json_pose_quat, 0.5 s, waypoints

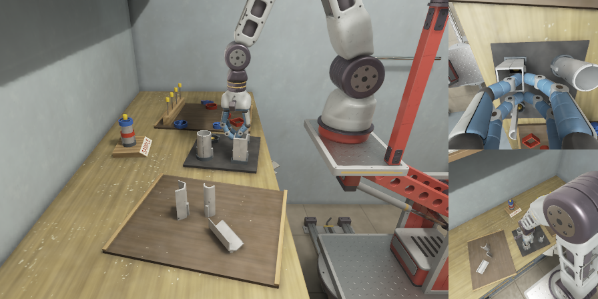R 628 11 102, -1 1 -100, 99 -16 -1, 0, tips 18 -7 146, 18 8 146, -18 7 146, -18 -5 146. Base. Camera 672 915 531, -1 -88 -48, -100 0 1
{"arm": {"position": [0.628, 0.011, 0.102], "rotation": [0.006, -0.763, -0.647, -0.001], "gripper": 0.000, "thumb": [0.018, -0.007, 0.146], "index": [0.018, 0.008, 0.146], "middle": [-0.018, 0.007, 0.146], "ring": [-0.018, -0.005, 0.146]}, "base": [0.000, 0.000, 0.000]}

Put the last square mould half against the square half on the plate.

{"arm": {"position": [0.628, 0.011, 0.115], "gripper": 0.008, "thumb": [0.018, -0.014, 0.146], "index": [0.018, 0.014, 0.146], "middle": [-0.018, 0.014, 0.147], "ring": [-0.018, -0.013, 0.147]}}
